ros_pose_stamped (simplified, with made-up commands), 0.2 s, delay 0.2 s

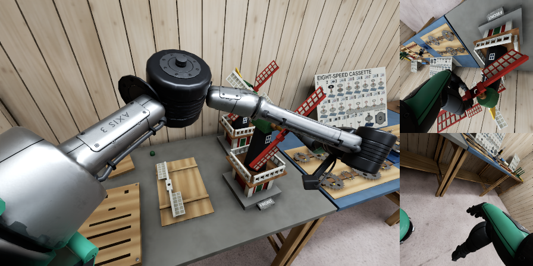R 115 -449 791, 1 1 -100, 100 0 1, 96, tips 15 -12 123, 21 106 124, 4 106 125, -13 107 122, -28 104 102. L 586 12 1180, 65 76 -2, -51 47 72, 9, tips 15 -31 124, 15 -64 125, 7 -45 62, -10 -43 56, -22 -42 51. Base. Head 29 34. Camera 85 42 1464, 72 40 -58, 48 -88 -1
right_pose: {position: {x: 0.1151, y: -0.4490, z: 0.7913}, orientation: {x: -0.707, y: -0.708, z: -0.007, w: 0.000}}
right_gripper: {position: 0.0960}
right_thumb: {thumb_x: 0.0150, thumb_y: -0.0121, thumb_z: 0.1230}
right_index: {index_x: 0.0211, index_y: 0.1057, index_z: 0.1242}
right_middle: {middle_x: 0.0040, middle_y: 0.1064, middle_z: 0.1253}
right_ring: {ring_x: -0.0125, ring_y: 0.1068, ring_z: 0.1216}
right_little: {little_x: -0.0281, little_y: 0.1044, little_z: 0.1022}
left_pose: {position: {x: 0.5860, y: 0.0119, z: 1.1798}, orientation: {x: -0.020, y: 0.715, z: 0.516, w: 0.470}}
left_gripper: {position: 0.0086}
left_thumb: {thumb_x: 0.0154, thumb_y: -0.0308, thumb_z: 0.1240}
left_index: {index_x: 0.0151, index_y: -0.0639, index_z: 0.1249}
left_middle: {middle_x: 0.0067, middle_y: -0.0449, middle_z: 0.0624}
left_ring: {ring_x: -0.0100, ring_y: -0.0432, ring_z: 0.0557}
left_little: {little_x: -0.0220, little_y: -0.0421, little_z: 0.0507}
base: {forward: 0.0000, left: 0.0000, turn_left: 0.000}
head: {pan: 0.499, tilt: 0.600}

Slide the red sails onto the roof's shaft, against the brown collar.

right_pose: {position: {x: 0.1149, y: -0.4488, z: 0.7914}, orientation: {x: -0.707, y: -0.708, z: -0.006, w: 0.000}}
right_thumb: {thumb_x: 0.0149, thumb_y: -0.0120, thumb_z: 0.1231}
right_index: {index_x: 0.0211, index_y: 0.1056, index_z: 0.1243}
right_middle: {middle_x: 0.0039, middle_y: 0.1063, middle_z: 0.1253}
right_ring: {ring_x: -0.0126, ring_y: 0.1067, ring_z: 0.1216}
right_little: {little_x: -0.0282, little_y: 0.1043, little_z: 0.1022}
left_pose: {position: {x: 0.5897, y: 0.0172, z: 1.1796}, orientation: {x: -0.020, y: 0.715, z: 0.517, w: 0.470}}
left_gripper: {position: 0.0000}
left_thumb: {thumb_x: 0.0172, thumb_y: -0.0505, thumb_z: 0.1174}
left_index: {index_x: 0.0182, index_y: -0.0451, index_z: 0.1184}
left_middle: {middle_x: 0.0067, middle_y: -0.0449, middle_z: 0.0623}
left_ring: {ring_x: -0.0101, ring_y: -0.0435, ring_z: 0.0556}
left_little: {little_x: -0.0216, little_y: -0.0421, little_z: 0.0507}
base: {forward: -0.0001, left: 0.0001, turn_left: 0.000}
